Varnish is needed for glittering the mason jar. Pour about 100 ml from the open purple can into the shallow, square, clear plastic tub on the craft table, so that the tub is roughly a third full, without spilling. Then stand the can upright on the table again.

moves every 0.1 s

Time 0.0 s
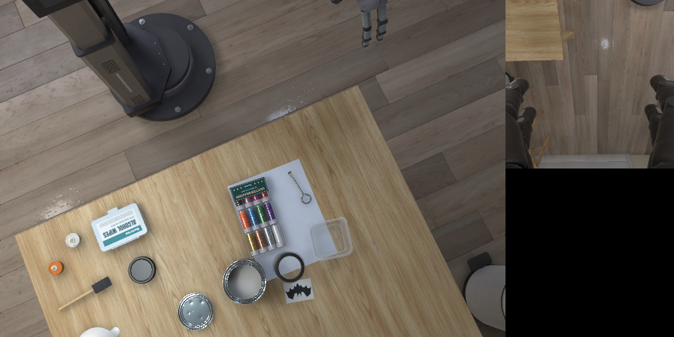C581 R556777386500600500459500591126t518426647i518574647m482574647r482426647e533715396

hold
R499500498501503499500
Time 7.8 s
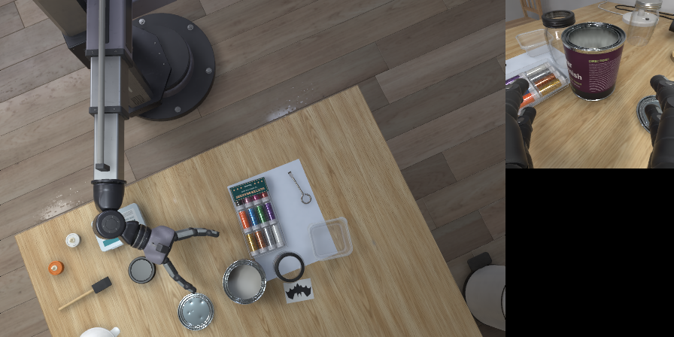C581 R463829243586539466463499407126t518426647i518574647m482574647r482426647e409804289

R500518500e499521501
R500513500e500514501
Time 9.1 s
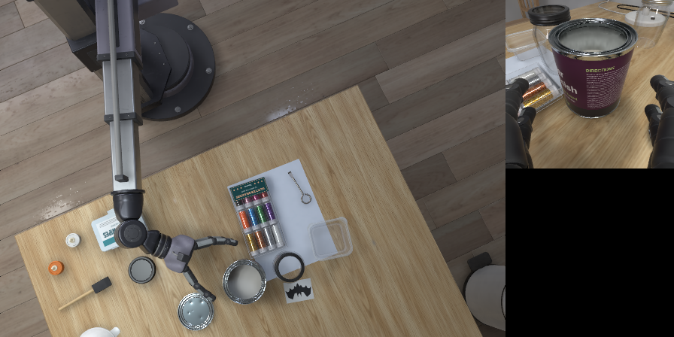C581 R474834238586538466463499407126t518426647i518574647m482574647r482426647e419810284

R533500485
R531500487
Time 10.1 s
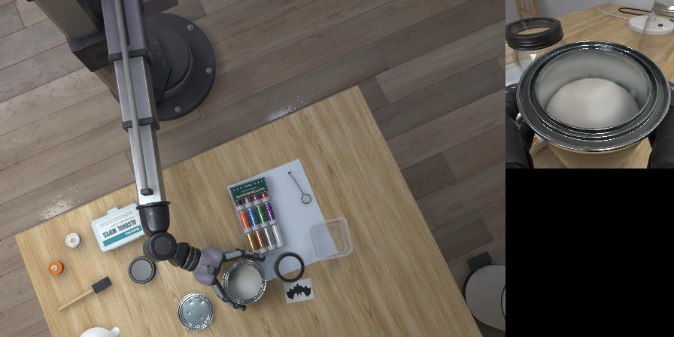C581 R492834230586538466463499407114t518435648i518564648m482564648r482436648e435810276

Rt500501499i500505498m500500498r500500498
Rt500503499m500498499r500502499
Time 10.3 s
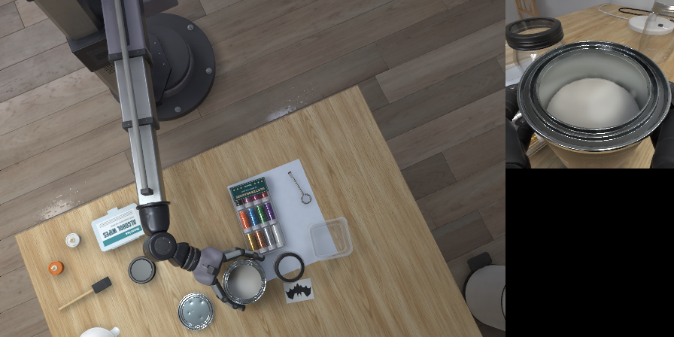C581 R492834230586538466463499407115t518435647i518565647m482564647r482436647e435810276

R500500500t500504500m500496500r500504500
Rt500504500m500495500r500505500
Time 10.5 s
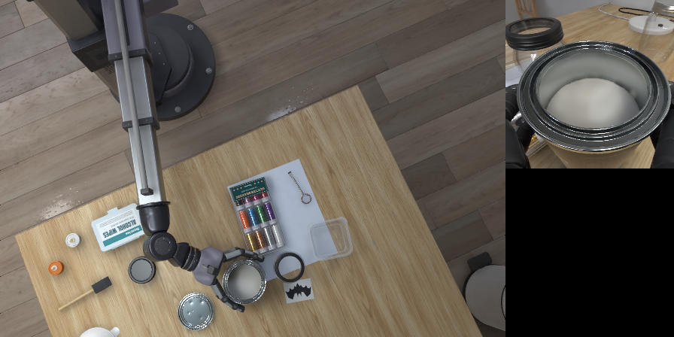C581 R492834230586538466463499407115t518438647i518569646m482562647r482438647e435810276

Rt500504500m500501500r500505500
Rm500501500r500504500
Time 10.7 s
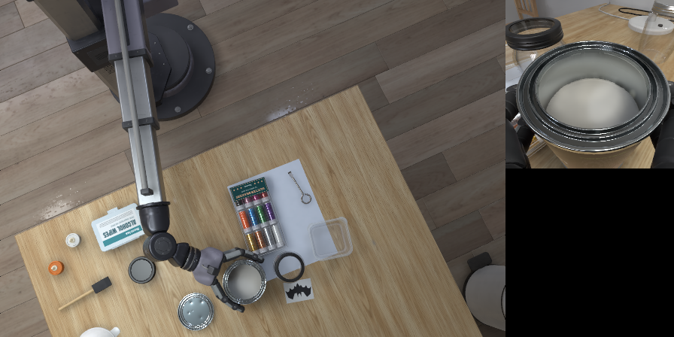C581 R492834230586538466463499407113t518440647i518569646m482563647r482441647e435810276

Rt500502500r500505500
Rt500501500r500505500
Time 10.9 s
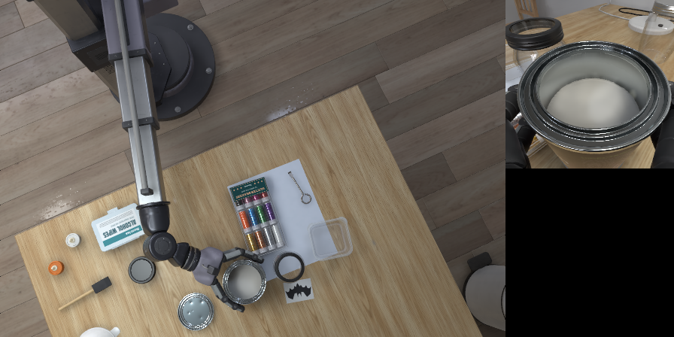C581 R492834230586538466463499407112t518441647i518569646m482563647r482444647e435810276

Rt500502500r500505500
Rr500499500
Rr500499500
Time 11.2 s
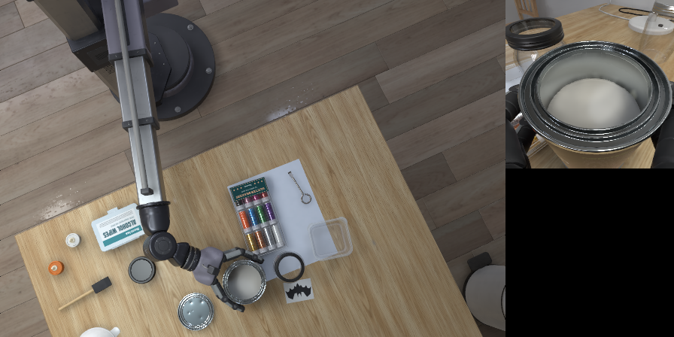C581 R493834231586538466463499407111t518442647i518569646m482564647r482444646e435810276

Rt500501500
Rt500501500
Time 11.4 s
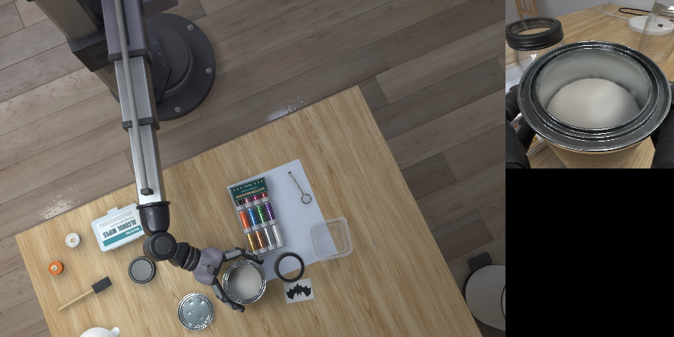C581 R492834230586538466463499407110t518443647i518569646m482564647r482443646e435810276

Rt500501500
Rt500498500i500498500m500499500r500501500
Rt500507501i500483503m500484502r500516501
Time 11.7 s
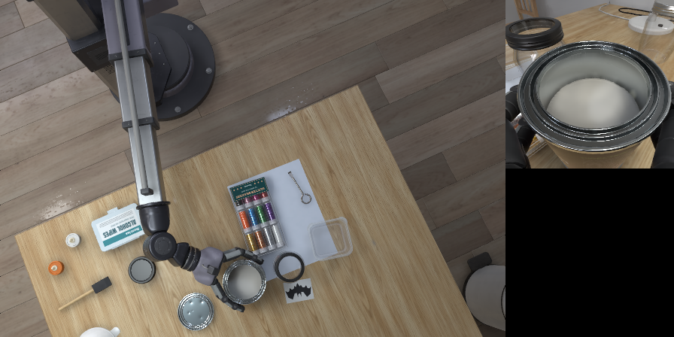C581 R492834230586538466463499407109t518443647i518568647m482563647r482443646e435810276

Rt500519501i500466504m500466501r500533499
Rt500530499i500451500m500451497r500548493
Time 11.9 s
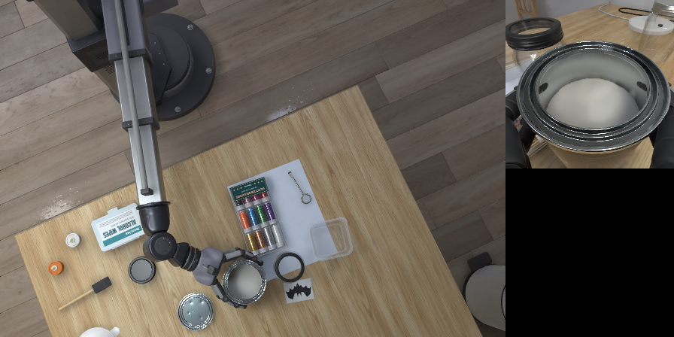C581 R492834230586538466463499407095t518447647i518558648m482560647r482445647e435810276

Rt500527498i500458499m500452496r500548492
hold
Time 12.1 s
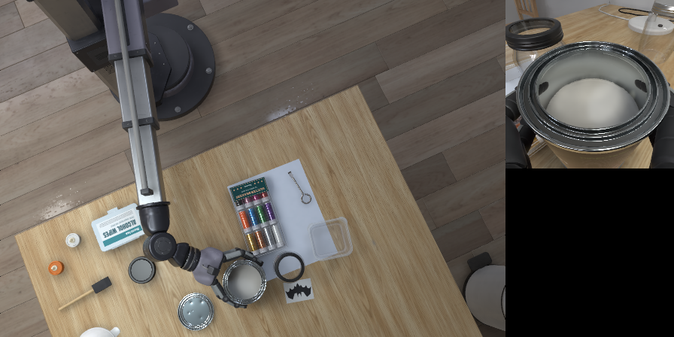C581 R492834230586538466463499407094t518448647i518558648m482559647r482445647e435810276

hold
hold
hold
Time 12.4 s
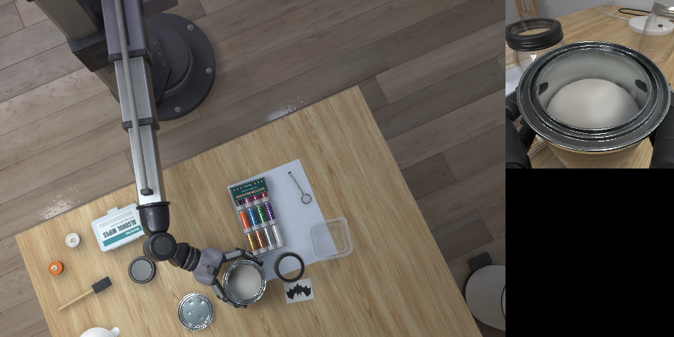C581 R492834230586537466463500407094t518448647i518558648m482560647r482445647e435810276

R500499500
R500494500e500494500
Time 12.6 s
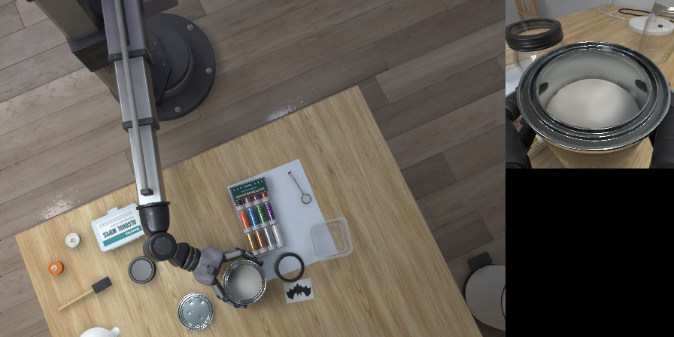C581 R493833230586537466463500407094t518448647i518558648m482560647r482445647e435810276

R500487500e500487500
R500480501e500480501
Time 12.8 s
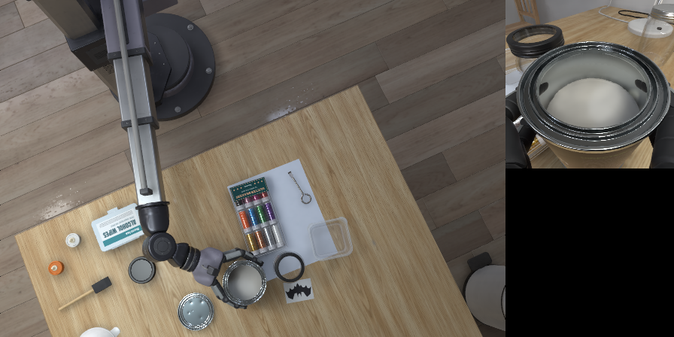C581 R493830230586537466463499407094t518448647i518558648m482560647r482445647e435808276

R499474501e499478501
R499469501e498476501
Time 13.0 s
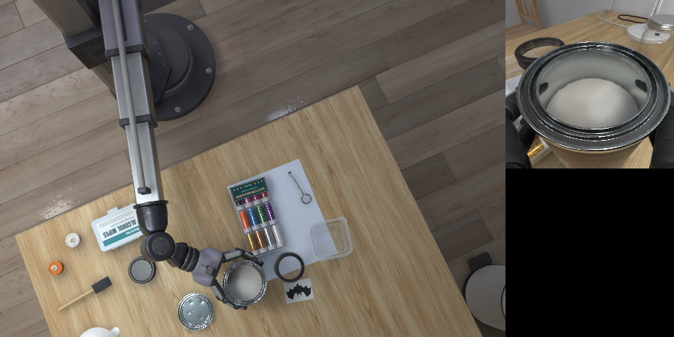C581 R493825230586537466463499407094t518448647i518558648m482560647r482445647e435803276

R499470500e498477501
R500471500e499477501
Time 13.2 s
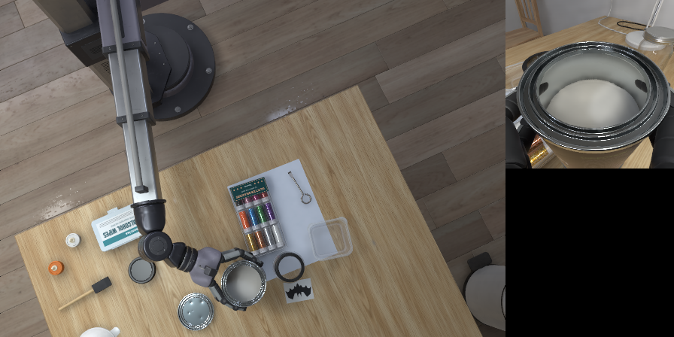C581 R493819230587536465463499407094t518448647i518558648m482560647r482445647e435798276

R500474500e500477500
R499474501e500477501
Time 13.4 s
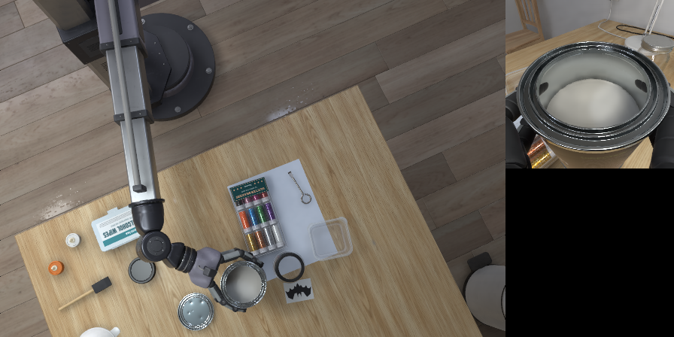C581 R493814230587536465463499407094t518448647i518558648m482560647r482445647e435793276

R499473501e499477501
R499472501e499477501
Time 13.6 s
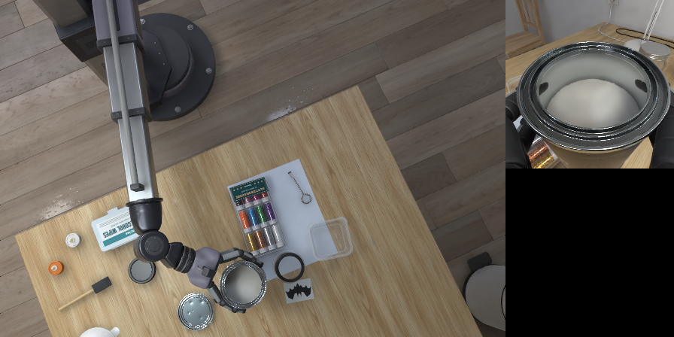C581 R492809230587535465463499407094t518448647i518558648m482560647r482445647e435788276

R500474500e500477500
R500474500e500477500
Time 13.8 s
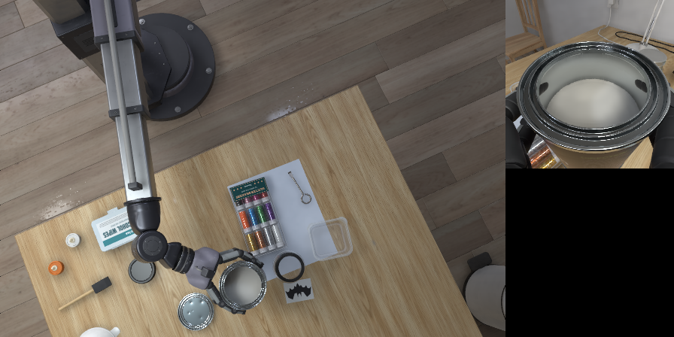C581 R492805230587536465463499407094t518448647i518558648m482560647r482445647e435783276

R500474500e500477500
R500476501e500477500
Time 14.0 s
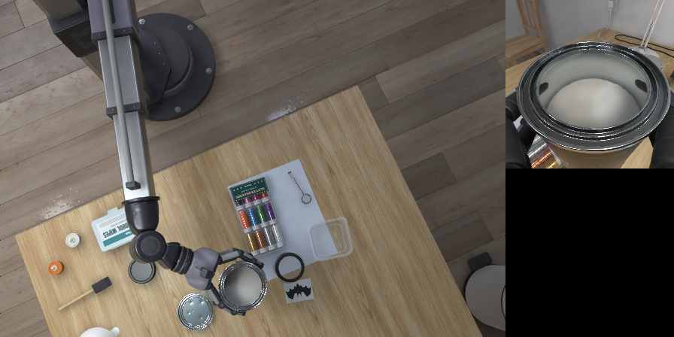C581 R493799230587536465463499407094t518448647i518558648m482560647r482445647e435778276

R500481501e501478500
R499489501
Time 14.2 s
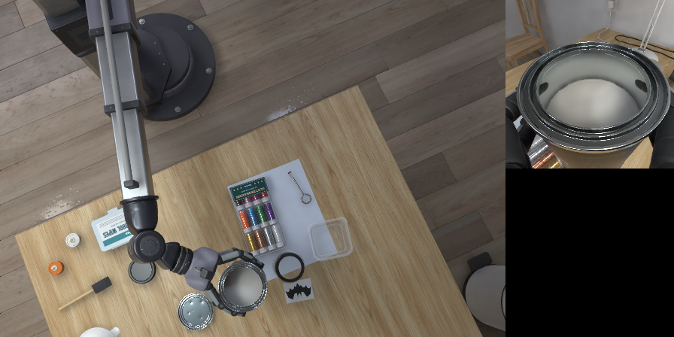C581 R493796230586537466463499407094t518448647i518558648m482560647r482445647e435773276

R499496500
hold
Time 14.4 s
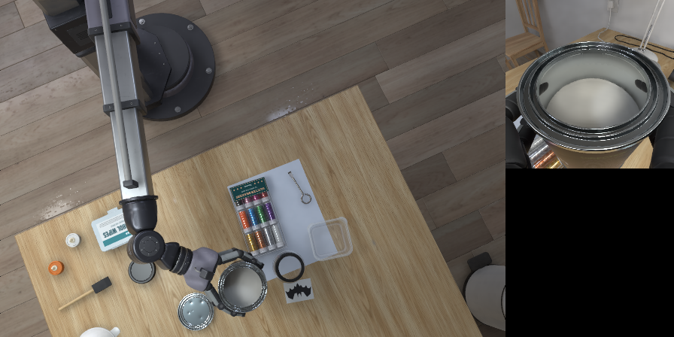C581 R492795230586538466463499407094t518448647i518558648m482560647r482445647e435772276

hold
hold
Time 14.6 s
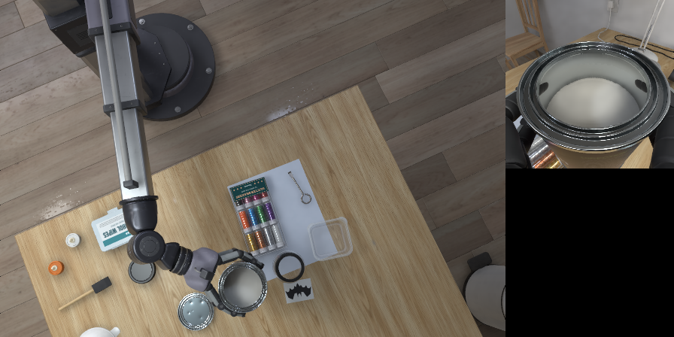C581 R492796230586538466463499407094t518448647i518558648m482560647r482445647e435772276

R504500504
R509500508
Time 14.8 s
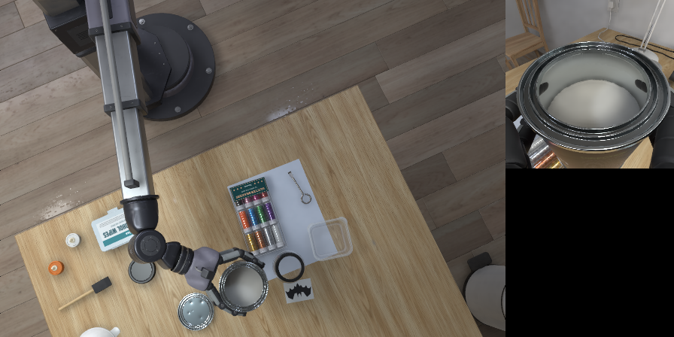C581 R494796231586538466463499407094t518448647i518558648m482560647r482445647e436772276

R515499513500501500500
R520499517
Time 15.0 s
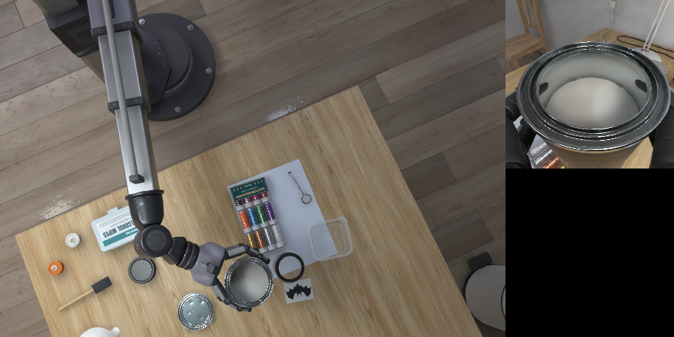C581 R497795234586537465462499407094t518448647i518558648m482560647r482445647e438772279

R528500524500501500500
R534500528
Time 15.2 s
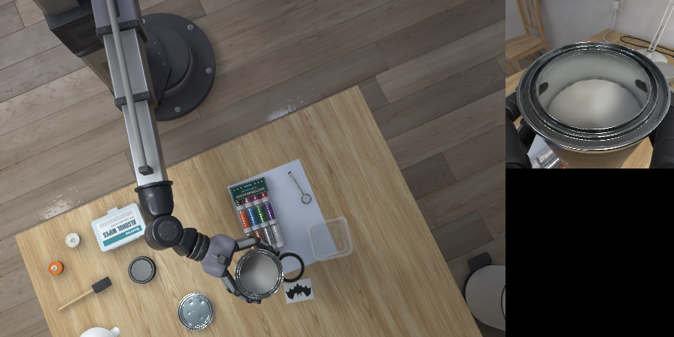C581 R503796239586538465462499408094t518448647i518558648m482560647r482445647e443772284

R538500531500501500500
R539500531500502500500
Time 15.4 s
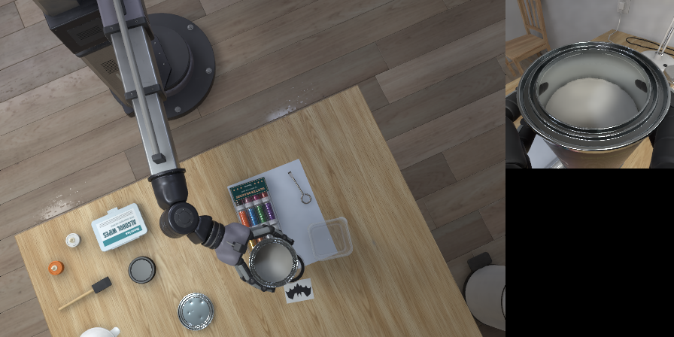C581 R511796245585538464461500408094t518448647i518558648m482560647r482445647e450772290

R540500533
R541500534501501500500
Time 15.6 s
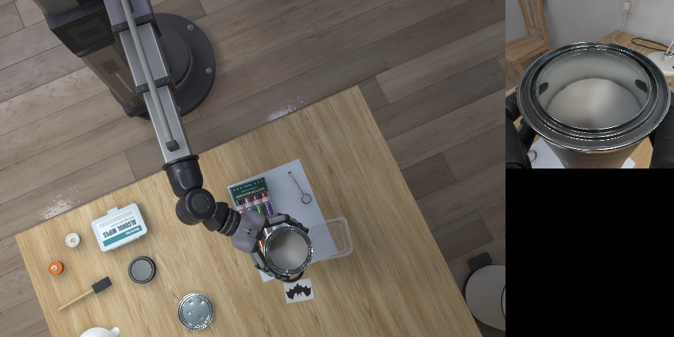C581 R520796252585538463460500408094t518448647i518558648m482560647r482445647e457772297

R540503534502501501500
R538508533504501503500
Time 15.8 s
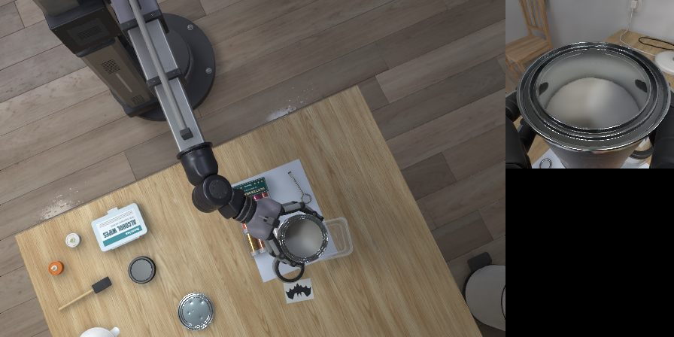C581 R528797259584539463459501409094t518448647i518558648m482560647r482445647e464772303

R535513532508501505500
R530518529511501506500t500527498i500461499
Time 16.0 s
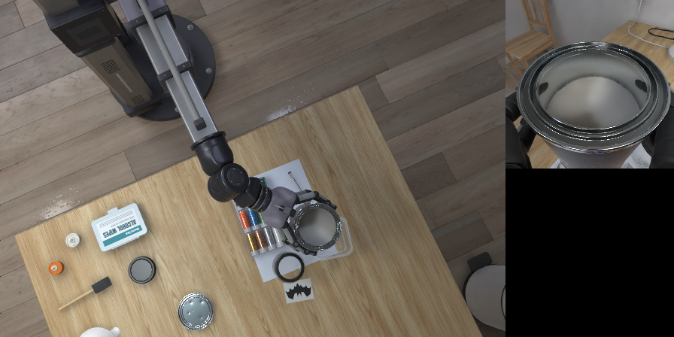C581 R535800265582545465458505409094t518448647i518558648m482560647r482445647e472772309

R521520523513501507500
R514521517514501508500
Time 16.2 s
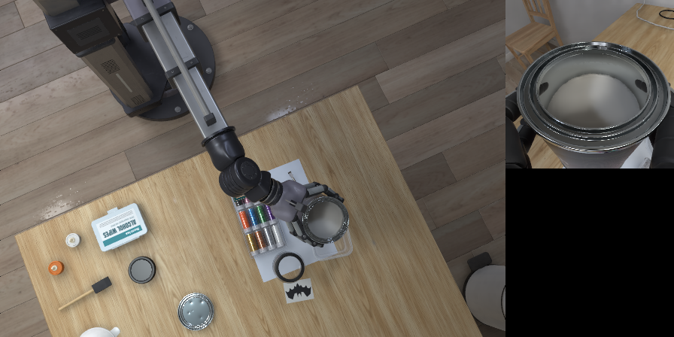C581 R538803269580550467457510410094t518448647i518558648m482560647r482445647e477772311

R509521512514500508500
R504520508514500508500
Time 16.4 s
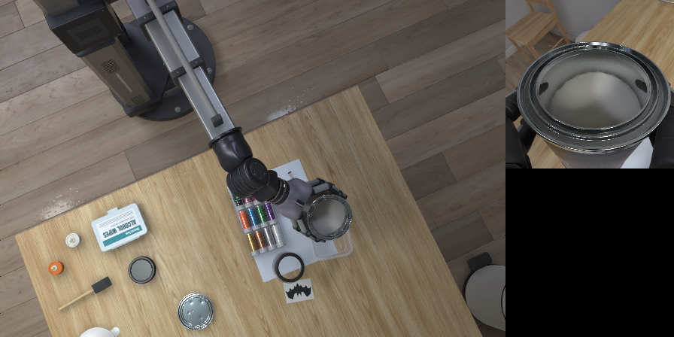C581 R541809272576559474456518412094t518448647i518558648m482560647r482446647e481772311

R500518504514500508500
R499517502514500508500
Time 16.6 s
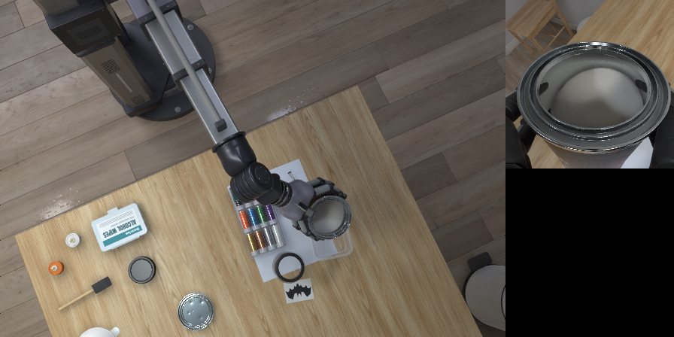C581 R541813273573565480455524414094t518448647i518558648m482560647r482446647e483772308

R499516501514500508500
R499515501514499508500
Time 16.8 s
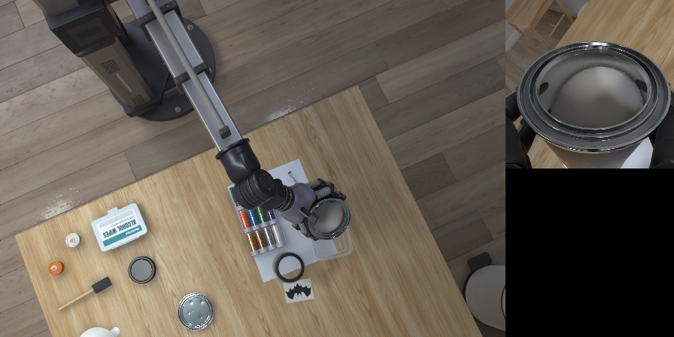C581 R541816274569571487453530417094t518448647i518558648m482560647r482446647e485772304

R499513500513499508500
R499511499513500508500
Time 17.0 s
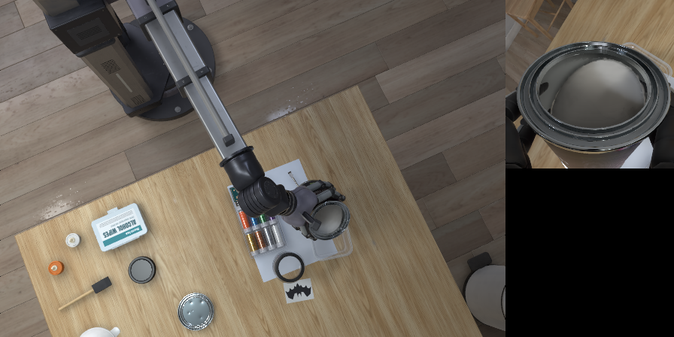C581 R540819274565576494452535420094t518448647i518558648m482560647r482446647e487772300

R500509500511500507500
R500506500509500505500
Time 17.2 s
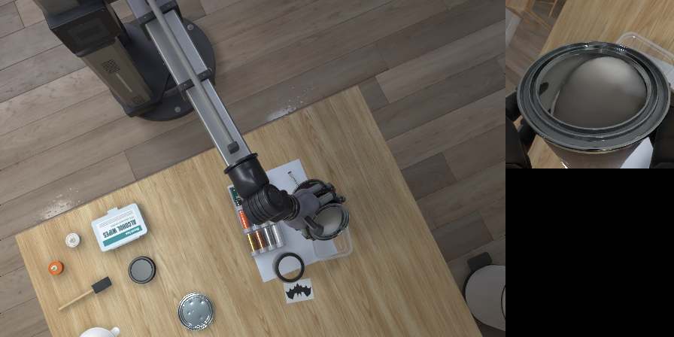C581 R540820274562578499450538422094t518448647i518558648m482560647r482446647e490772296

R499504500506500504500
R499503499504500502500
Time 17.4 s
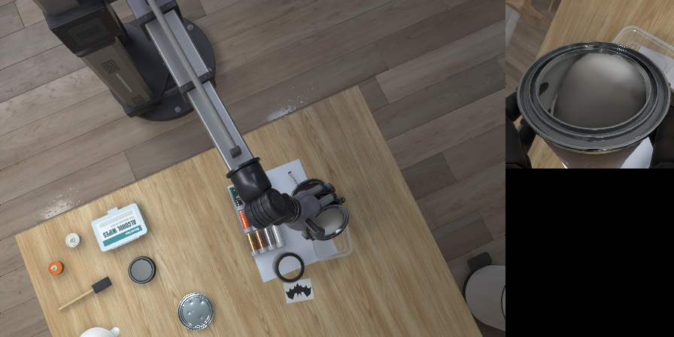C581 R540821274560580502449541424094t518448647i518558648m482560647r482446647e491772294

R500501500503500501500
hold
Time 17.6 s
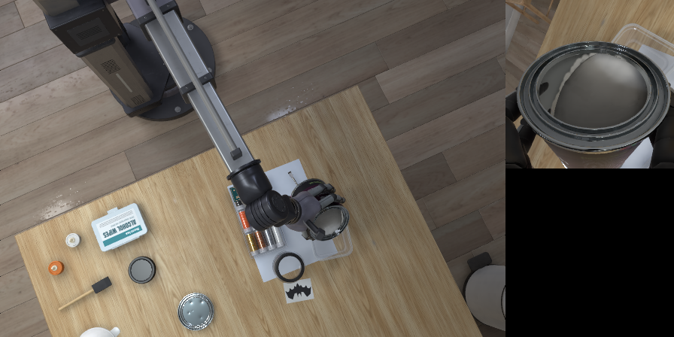C581 R540822274560580504449542425094t518448647i518558648m482560647r482446647e491772293

R499500501500500501500
hold
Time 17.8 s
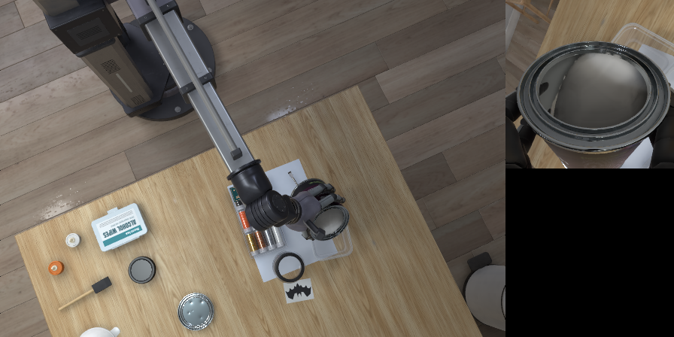C581 R540822274559580504449542425094t518448647i518558648m482560647r482446647e491772293

hold
hold
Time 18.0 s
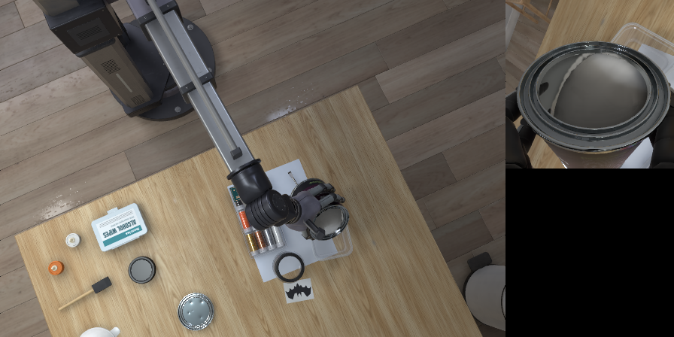C581 R540822274559580504449541425094t518448647i518558648m482560647r482446647e491772293

hold
hold
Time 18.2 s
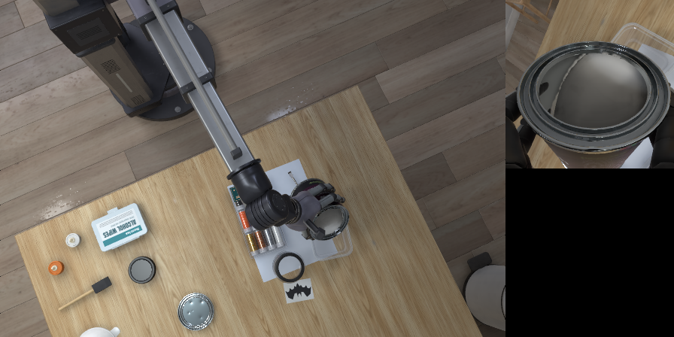C581 R540822274559580504449541425094t518448647i518558648m482560647r482446647e491772293

hold
R500500500502500501500
